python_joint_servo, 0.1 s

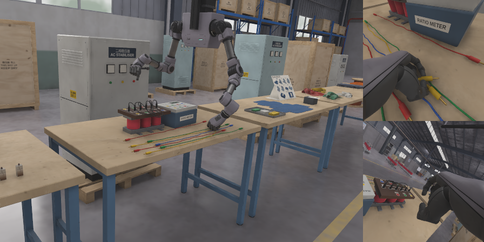R joints -3 13 113 62 -51 -45, 512 -172 284, 43 43 -80, 62 51 60, 10, tips 16 29 109, 22 64 109, 5 44 74, -11 40 66, -27 37 59. L joints 1 29 57 72 -69 -55, 292 395 0, -41 -30 -86, -82 54 20, 0, tips 15 -35 108, 22 -55 109, 5 -44 72, -11 -40 63, -27 -38 57. Torso joints 710. Base. Camera 1904 1472 552, -74 -63 -26, -66 75 7
right.servo_j([-0.047, 0.226, 1.965, 1.088, -0.885, -0.779])
right.gripper.move(0.010)
right.move_thumb(0.016, 0.029, 0.109)
right.move_index(0.022, 0.064, 0.109)
right.move_middle(0.005, 0.044, 0.074)
right.move_ring(-0.011, 0.040, 0.066)
right.move_little(-0.027, 0.037, 0.059)
left.servo_j([0.022, 0.501, 0.995, 1.260, -1.197, -0.962])
left.gripper.move(0.000)
left.move_thumb(0.015, -0.035, 0.108)
left.move_index(0.022, -0.055, 0.109)
left.move_middle(0.005, -0.044, 0.072)
left.move_ring(-0.011, -0.040, 0.063)
left.move_little(-0.027, -0.038, 0.057)
torso.move(0.710)
base.move(0.000, 0.000, 0.000)

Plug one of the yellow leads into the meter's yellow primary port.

right.gripper.move(0.009)
right.move_thumb(0.015, 0.030, 0.108)
right.move_little(-0.027, 0.037, 0.060)
left.servo_j([0.007, 0.506, 1.029, 1.259, -1.199, -0.939])
left.move_thumb(0.018, -0.048, 0.101)
left.move_index(0.021, -0.043, 0.102)
left.move_middle(0.005, -0.044, 0.069)
left.move_ring(-0.011, -0.040, 0.060)
left.move_little(-0.027, -0.038, 0.055)
